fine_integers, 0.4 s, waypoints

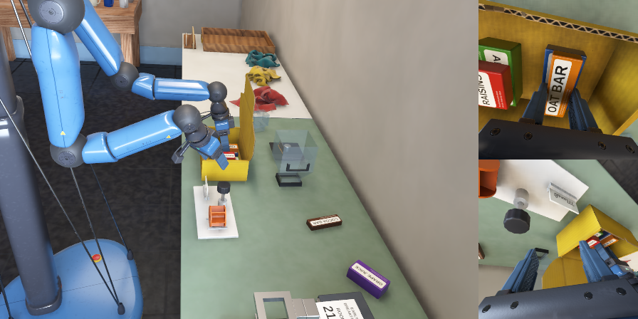R 470 -215 155, 49 28 -83, -49 87 0, 66. L 598 30 46, 20 -5 -98, 25 97 0, 35. Base. Camera 103 -1212 837, 35 77 -54, 93 -36 9
46993,-21466,15543,-6420,24740,2025,6599,59798,3048,4634,3674,29104,-408,3528,0,0,0

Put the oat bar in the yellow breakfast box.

51500,-22795,17102,-8980,22846,3835,6599,59687,3071,5044,3674,29100,-421,5428,19,14,0
